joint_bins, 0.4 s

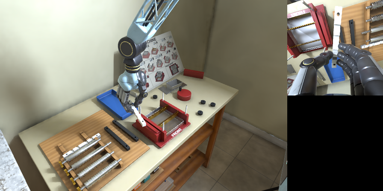R joints -2 42 5 103 -2 33 -55, 734 78 155, 4 4 -100, 46 89 6, 10, tips 0 -18 176, 30 17 178, 0 16 178, -30 16 178. Torso joints 647. Base. Camera 275 586 697, 50 -64 -59, -80 -60 -3

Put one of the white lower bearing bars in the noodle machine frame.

148 118 142 151 114 119 83 0 128 128 128 128 128 128 128 128 128 128 128 128 128 128 128 128
